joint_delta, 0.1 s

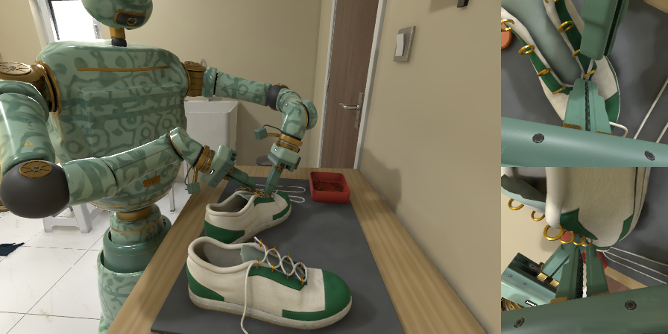R joints 76 17 -93 118 33 -73 24, 460 109 101, 59 61 -53, -65 -3 -76, 6. L joints 85 42 -81 94 -107 93 -114, 497 143 82, -17 -39 -91, -72 67 -16, 2. Torso joints 266. Base. Camera 871 -385 406, -59 72 -37, 77 64 0

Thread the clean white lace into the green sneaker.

R500500500500500500500505 L500500500500500500500499 B500500500
